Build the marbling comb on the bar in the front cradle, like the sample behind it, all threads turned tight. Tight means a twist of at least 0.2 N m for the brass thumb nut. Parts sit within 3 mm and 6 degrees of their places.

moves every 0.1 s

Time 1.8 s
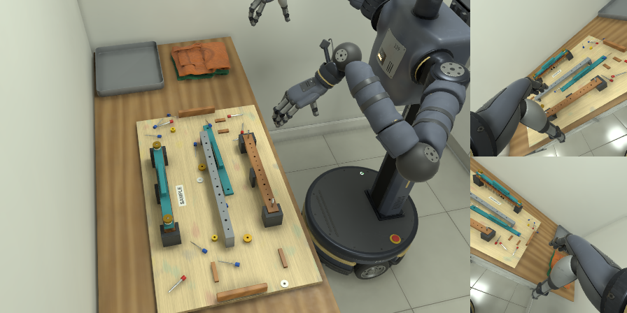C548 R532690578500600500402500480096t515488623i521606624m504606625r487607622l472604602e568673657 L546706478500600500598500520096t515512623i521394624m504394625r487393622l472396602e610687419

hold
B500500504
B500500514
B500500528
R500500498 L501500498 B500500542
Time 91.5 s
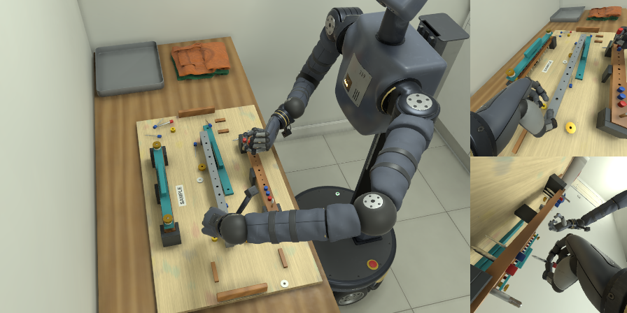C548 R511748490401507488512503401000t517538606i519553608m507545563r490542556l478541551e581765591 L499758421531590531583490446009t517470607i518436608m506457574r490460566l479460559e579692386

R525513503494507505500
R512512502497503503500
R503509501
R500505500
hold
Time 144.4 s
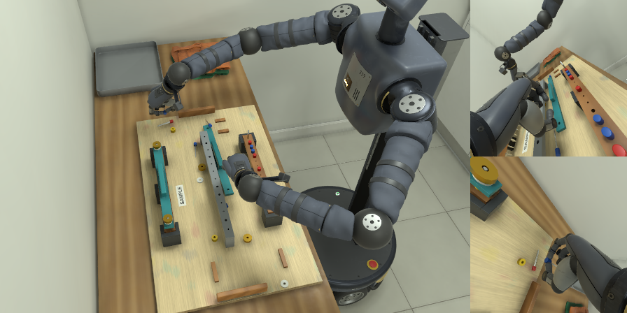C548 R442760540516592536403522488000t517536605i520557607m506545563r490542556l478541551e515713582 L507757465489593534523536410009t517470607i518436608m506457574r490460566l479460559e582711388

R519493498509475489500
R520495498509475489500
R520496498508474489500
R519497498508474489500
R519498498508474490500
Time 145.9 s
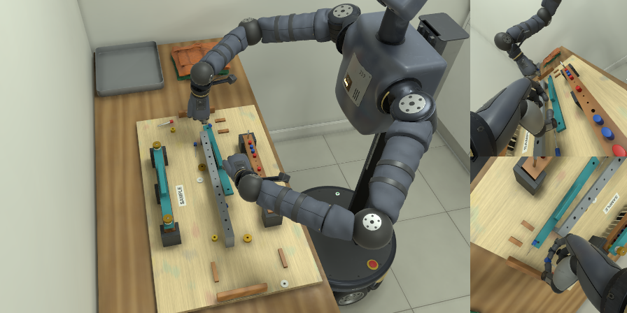C548 R473757539475570567514571431000t519536605i520557607m506545563r490543556l478541551e516709591 L507757465489593534523536410009t517470607i518436608m506457574r490460566l479460559e582711388

R520500500503474488500
R520500500502474488500
R520500501502474488500
R520500501502474488500e500496504
R520500501501475487500
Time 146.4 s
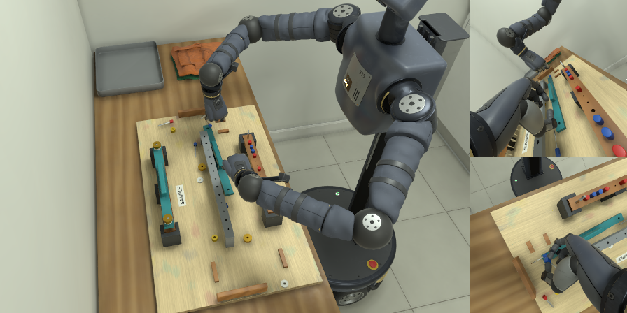C548 R483758539460575553559565453000t519536605i520557607m506545563r490543556l478541551e516709593 L507757465489593534523536410009t517470607i518436608m506457574r490460566l479460559e582711388

R519500501500475487500
R518501501500475487500e499491504
R518501501499475486500e498487504
R518501501498475486500e498486504
R518503501497475486500e499491503
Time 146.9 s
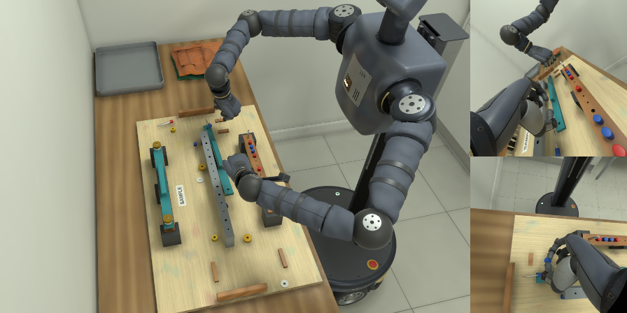C548 R492759539459584535586549484000t519536605i520557607m506545563r490543556l478541551e516704595 L507757465489593534523536410009t517470607i518436608m506457574r490460566l479460559e582711388

R518504501497476485500e500496502
R518506502496476484500e499494500
R518508502495476484500e500496502
R517509501495477484500e499496500
R517511501494477484500e499497499
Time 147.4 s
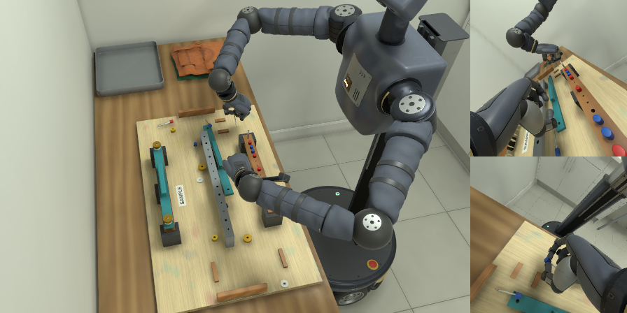C548 R502763539475596512595522523000t519536605i520557607m506545563r490543556l478541551e516701596 L507757465489593534523536410009t517470607i518436608m506457574r490460566l479460559e582711388

R516513501493478483500e500503498
R516519501492478483500e502511499
R516524501492480483500
R512526501494486487500
R507525500496492493500t502508497i500490495
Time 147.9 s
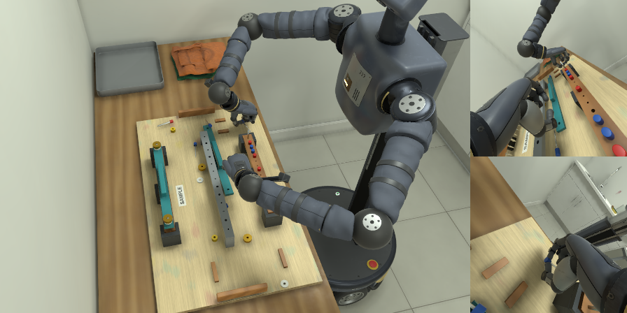C548 R512775538504600494583500555000t519536605i520557607m506545563r490543556l478541551e517707595 L507757465489593534523536410009t517470607i518436608m506457574r490460566l479460559e582711388

R503518500498496497500
R501510500
R500506500
R499505500
R499505500
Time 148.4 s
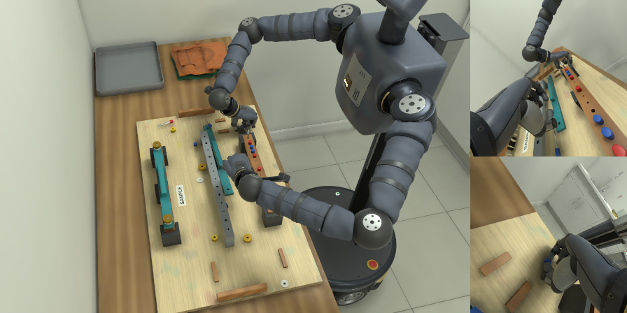C548 R512780538505600493582500557000t519536606i519556607m506545563r490543556l478541551e517710594 L507757465489593534523536410009t517470607i518436608m506457574r490460566l479460559e582711388

R500504500
hold
hold
Rt501505498i501495497
Rt499500500i500499500
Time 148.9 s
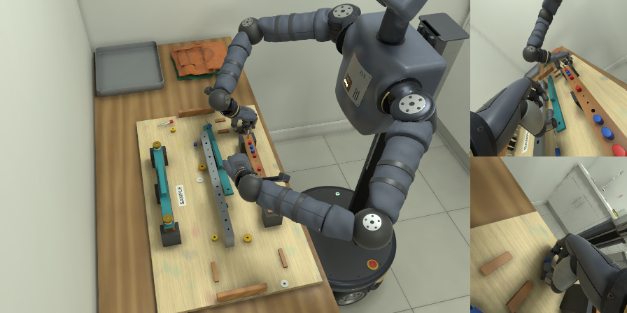C548 R512780538505600493582500557000t520535606i519557607m506545563r490543556l478541551e517710593 L507757465489593534523536410009t517470607i518436608m506457574r490460566l479460559e582711388

Rt500498500i500501500
Rt500497500i500503500
Rt500497500i499504500
Rt500495502i499507500m500499503r500499502l500499501
Rt499496500i499507500m500500506r500498504l501497503
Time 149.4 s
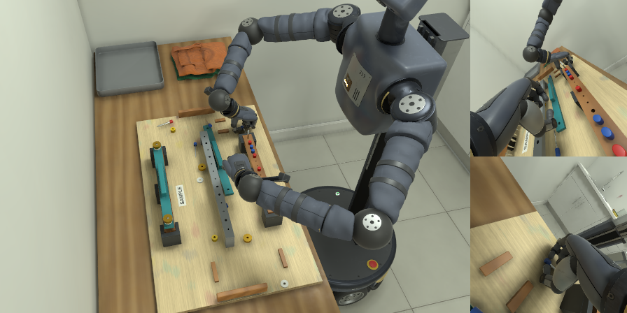C548 R512781538505600493582500557008t519531607i518562607m506544564r490542557l478541552e517711593 L507757465489593534523536410009t517470607i518436608m506457574r490460566l479460559e582711388

Rt499498500i499507500m500500506r500499503l501498505
Rt498499500i499502501m500500506r500499506l500499503
Ri500500501m500500505r500499505l500500502
R500499500t499501500i500500501m500500505r500499505l500500504
R500498500t500504499i500497499m500500502r500500502l501500503
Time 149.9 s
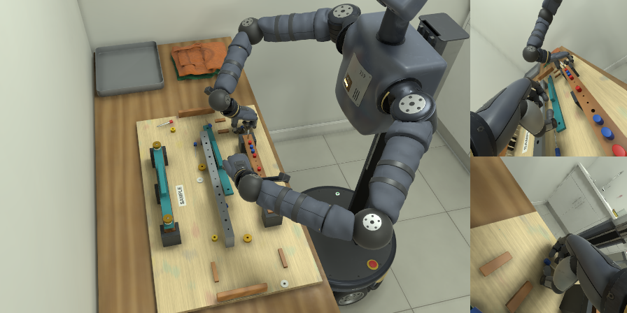C548 R512780538505600493582500557010t517529606i517566608m506544573r490540565l478539557e517710593 L507757465489593534523536410009t517470607i518436608m506457574r490460566l479460559e582711388

R500495500t500501500i500499500m500500502r500500502
R500491500t500499500l501500501
R500491500l500500501
hold
hold
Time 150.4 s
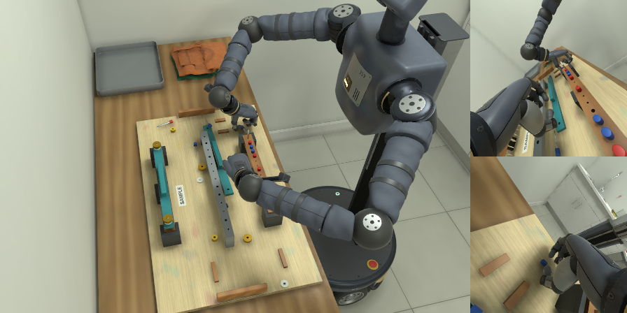C548 R512777538505600493582500557010t517529606i518565608m506544574r490540566l478539559e517709594 L507757465489593534523536410009t517470607i518436608m506457574r490460566l479460559e582711388

hold
R500495500500502501500
R501491501500507502500
R501490501499516504500
R502492501499524505500e507494520
R502495501499528505500e508495521
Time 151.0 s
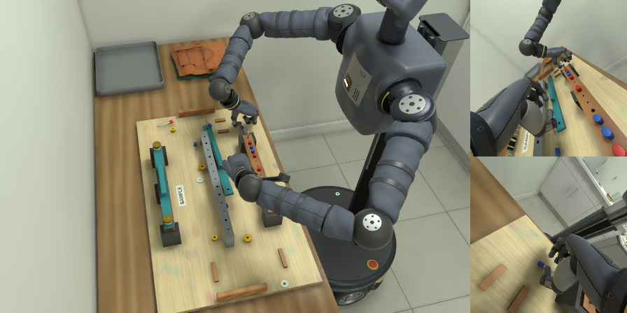C548 R512774538498600492592505538010t517529606i518565608m506544574r490540566l478539559e519707600 L507757465489593534523536410009t517470607i518436608m506457574r490460566l479460559e582711388

R502496500499530504500e510497522
R502497500499530502500e511499521
R501498500500529500500
R501498501500529499500
R501499500500530498500
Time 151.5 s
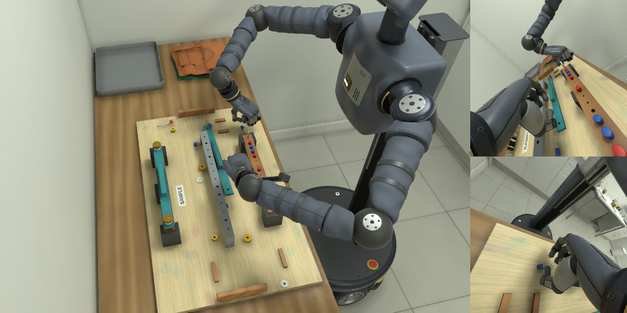C548 R513772539491599495598508484010t517529606i518565608m506544574r490540566l478539559e524707610 L507757465489593534523536410009t517470607i518436608m506457574r490460566l479460559e582711388

R501499500500530497500
R500499500500529497500
R500499501501529496500
R500499501501529495500e511496515
R500500500500528494500
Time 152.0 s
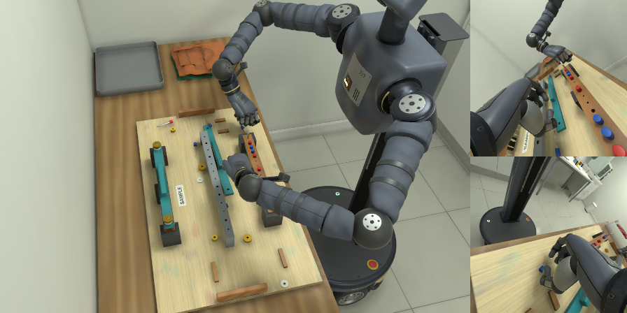C548 R513772539496600500579503439010t517529606i518565608m506544574r490540566l478539559e530706619 L507757465489593534523536410009t517470607i518436608m506457574r490460566l479460559e582711388

R499500500500528493500
R499500501500529492500
R499499501500529492500
R500500501500528492500
R500500501500528492500
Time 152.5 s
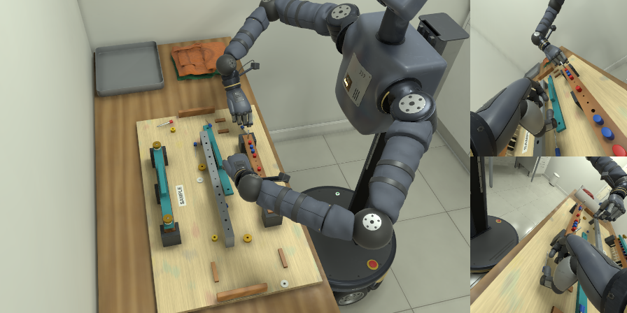C548 R513772539511599499532495405010t517529606i518565608m506544574r490540566l478539559e537706626 L507757465489593534523536410009t517470607i518436608m506457574r490460566l479460559e582711388

R500500501499528491500e512492513
R499500501499528491500
R499500502499528491500
R500501502499528490500
R500501502498527490500
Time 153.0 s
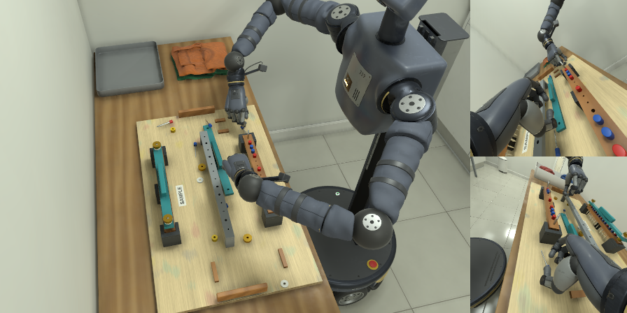C548 R513772539525596488479493403010t517529606i518565608m506544574r490540566l478539559e544703633 L507757465489593534523536410009t517470607i518436608m506457574r490460566l479460559e582711388

R500501502498527491500
R501502502498528491500
R501503502497528490500
R501504502496528490500
R501505503496527491500
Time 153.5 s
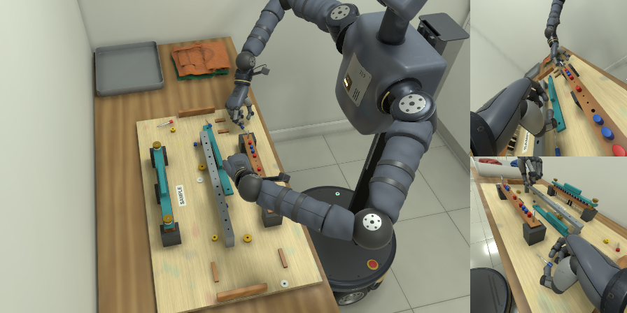C548 R514773540531590468433497426010t517529606i518565608m506544574r490540566l478539559e551700638 L507757465489593534523536410009t517470607i518436608m506457574r490460566l479460559e582711388

R501506502497521494500
R501505501498513496500
R500503500499506498500
hold
hold
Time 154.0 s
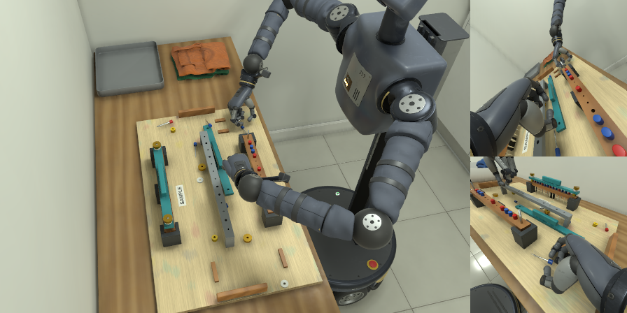C548 R514775540529587459418500443010t517529606i518565608m506544574r490540566l478539559e553701639 L507757465489593534523536410009t517470607i518436608m506457574r490460566l479460559e582711388

hold
hold
R496506499500505499500
R492511497500509499500
R492511497500508500500
R494510498
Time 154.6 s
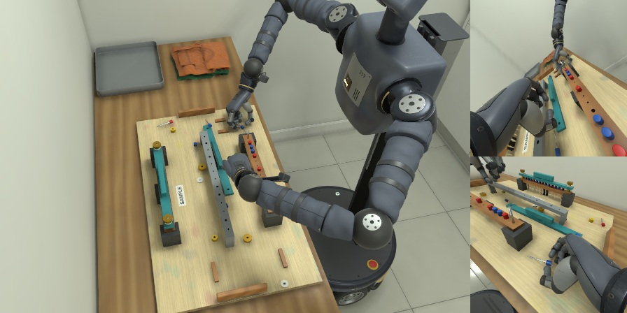C548 R511778539525586456413500450010t517529606i518565608m506544574r490540566l478539559e552704638 L507757465489593534523536410009t517470607i518436608m506457574r490460566l479460559e582711388

R497508499501502500500
R499506500
R500504501
hold
hold
R500502501500500500500t500504500i500496500
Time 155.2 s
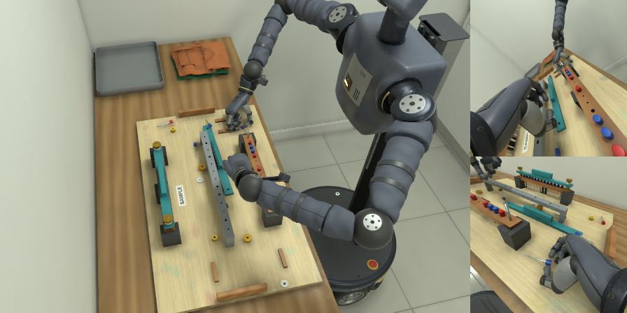C548 R510780539525587457413500452010t518529606i518565607m506544574r490540566l478539559e552706637 L507757465489593534523536410009t517470607i518436608m506457574r490460566l479460559e582711388

Rt500505500
Ri500495500
Ri501495500
Ri501495500
Rt500502500i501495500
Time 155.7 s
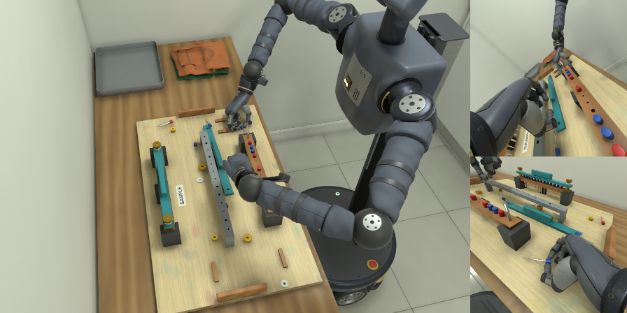C548 R510780539524587456413500452003t518534606i518560608m506544574r490540566l478539559e552706637 L507757465489593534523536410009t517470607i518436608m506457574r490460566l479460559e582711388

Ri500495500
Rt500500499i500498499
R501502500t500504497i501495497m500500498r500500498l501501499
Rt501508495i502492495m500500497r500500497l501500497
R501501501t501509495i502491495m500500497l501500497
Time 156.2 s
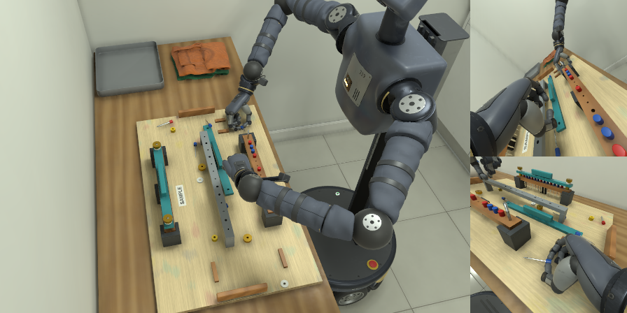C548 R510781539524587456412500452001t518535605i519557607m506544573r490540565l479539559e552706637 L507757465489593534523536410009t517470607i518436608m506457574r490460566l479460559e582711388

R501496501t500510496i501491496m500500497r500500497l501500497
R500491500t500506498i500494498m500500497r500500497l501501498
R500487499t500503499i500497499m500500497l500500498
R500487500m500500497r500500497l500500498
R500491500t500504498m500500497l500500498
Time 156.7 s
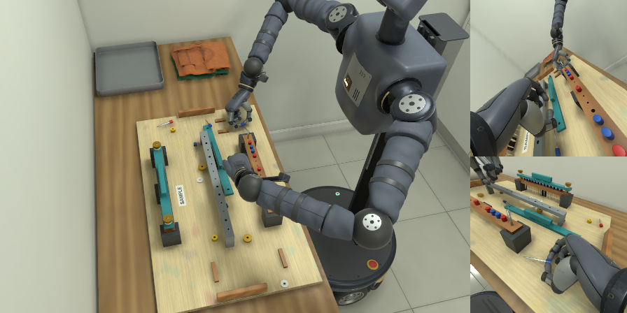C548 R510776539524587457412500452001t518535606i519557607m506544568r490540561l479539554e552704638 L507757465489593534523536410009t517470607i518436608m506457574r490460566l479460559e582711388

Rt500505498i500495498m500500497r500501497l500501498
hold
Rm500500497r500501498l500501498
hold
hold
R500495500m500501499r499501499l500501499
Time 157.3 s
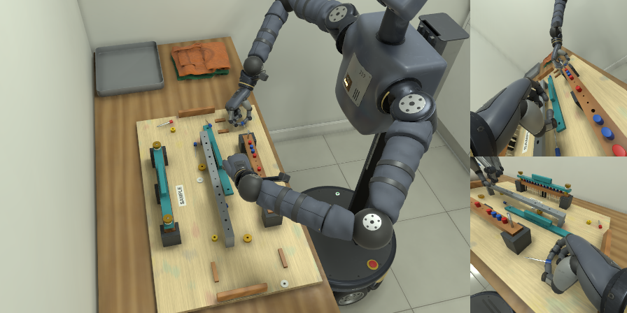C548 R510775539525587457413500452001t518535606i519557608m506544563r490541557l478541551e553703638 L507757465489593534523536410009t517470607i518436608m506457574r490460566l479460559e582711388

R499488499501500501500
R495475493504498504500e495492499
R489464485508497508500r500502499e487494494
R478462472513495513500t501506498e471502482
R471468460516494517500t501505498e456510467
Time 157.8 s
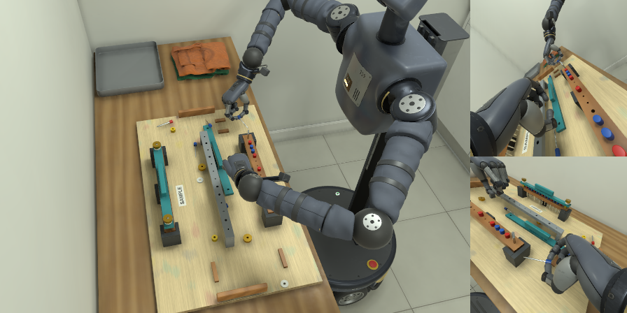C548 R505762533516593468415496448001t518535606i519557608m506545563r490543556l478542551e547702635 L507757466489593534523536410009t517470607i518436608m506457574r490460566l479460559e582711388

R474474450518494520500t501506497i501495497e447512453
R483478445519494520500t501505498i501495498e445510441
R497480443519493520500t500506497i501494497e448506432
R508481444519493521500t500507497
R519481450519494521500t500506497
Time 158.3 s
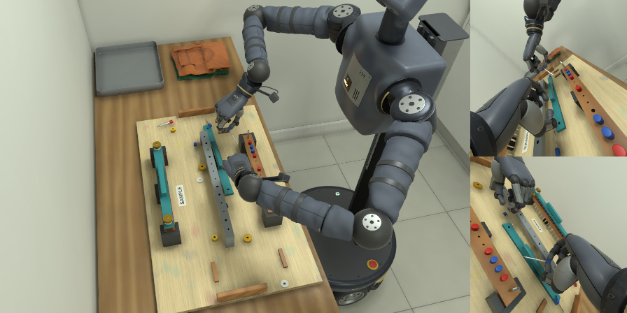C548 R498750505481598500426486434001t518535606i519556608m506545563r490543556l478542550e520706603 L507757465489593534523536410009t517470607i518436608m506457574r490460566l479460559e582711388

R526482458519494521500t501505498i501496498
R531483468519493520500e480487429
R533485476519493520500t501506497i501494497e487483432
R532487485519494520500t501507496
R529492491519494520500t501508496i502492496
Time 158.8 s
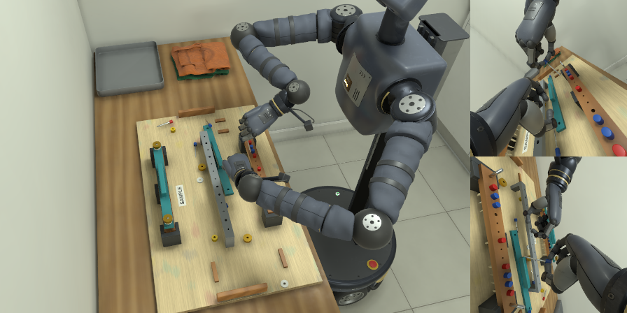C548 R512741490445579527440486421001t518535606i519556608m506545563r490543556l478542550e510700565 L507757465489593534523536410009t517470607i518436608m506457574r490460566l479460559e582711388

R522502492517494519500t501509495
R515513492515495516500t501510495i502491495e506495457
R507520495510497509500e506500472
R502522498t501508496i500493496
R500518500500500500500t500507497
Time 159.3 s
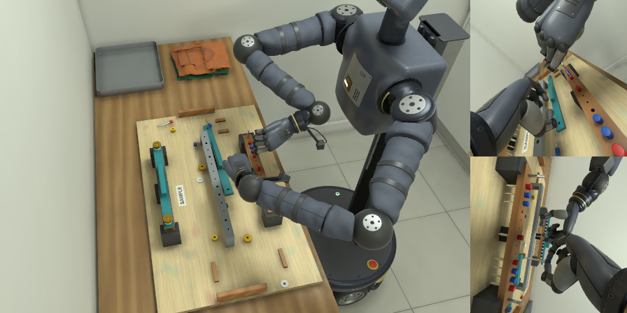C548 R518745488427557537449491414000t518535606i520556608m506545563r490543556l478542550e513699547 L507757465489593534523536410009t517470607i518436608m506457574r490460566l479460559e582711388

R500511501t500505498i499496498
hold
hold
R500500500
hold
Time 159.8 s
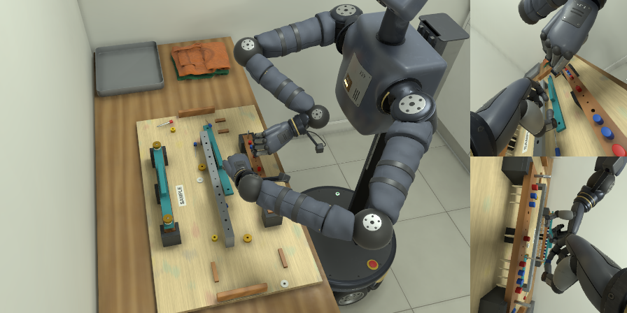C548 R518749488427557537449490414001t518535606i519556608m506545563r490543556l478542550e513701547 L507757465489593534523536410009t517470607i518436608m506457574r490460566l479460559e582711388

hold
R501501498501500499500
R502501496502500499500
R501502497502500499500
R500502499
R500503500
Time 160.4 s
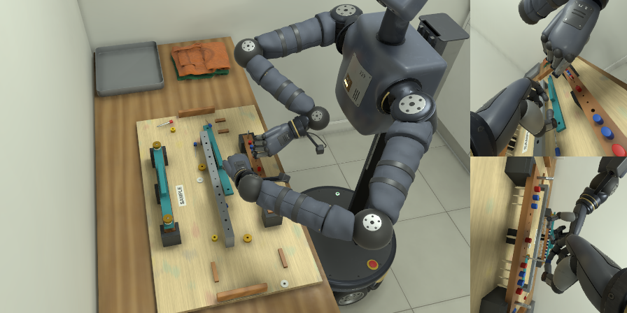C548 R519750487428557539449493414001t518535606i519557608m506545563r490543556l478542550e513701546 L507757465489593534523536410009t517470607i518436608m506457574r490460566l479460559e582711388

R500503501
R500503500
R500503500
hold
hold
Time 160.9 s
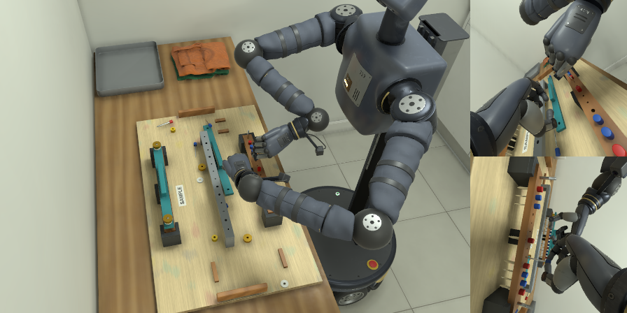C548 R519751487428557538449493414001t518535606i519557608m506545563r490543556l478542550e514702546 L507757465489593534523536410009t517470607i518436608m506457574r490460566l479460559e582711388

hold
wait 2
R500506500
R500512500
R501517500
R500519500
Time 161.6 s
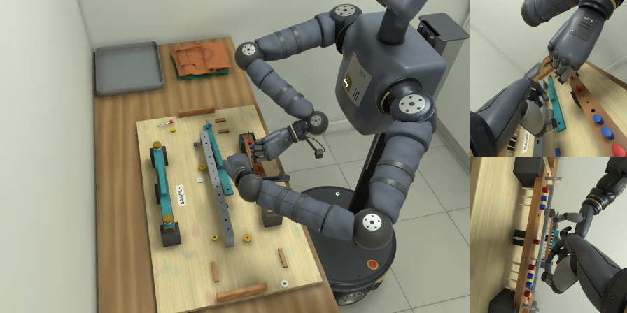C548 R519756487428557538449493414001t518535606i519557608m506545563r490543556l478542550e514705546 L507757465489593534523536410009t517470607i518436608m506457574r490460566l479460559e582711388

R500518500e502507498
R500514500
R500510500
R500507501
hold
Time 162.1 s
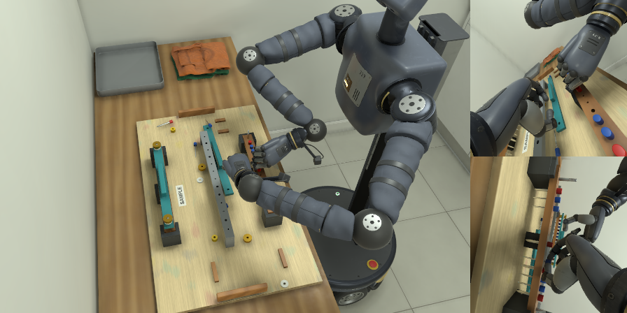C548 R519763487427557538449493414001t518535606i519557608m506545563r490543556l478542550e515708545 L507757465489593534523536410009t517470607i518436608m506457574r490460566l479460559e582711388

R500501500
hold
hold
Rt501504498i501497498
Rt500501499i500499499
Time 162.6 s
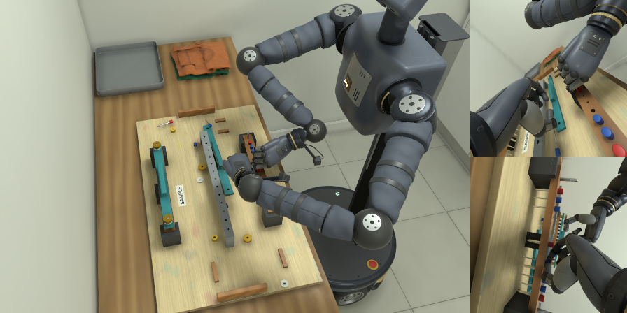C548 R519763487428557538449493414001t518535606i519557608m506545563r490543556l478542550e515708545 L507757465489593534523536410009t517470607i518436608m506457574r490460566l479460559e582711388

Rt500499500i500501500
Rt500498500i500502500
Rt500496501i500503500
Rt500495500i499504500
Rt500495502i499505500m500499505r500498504l500499504
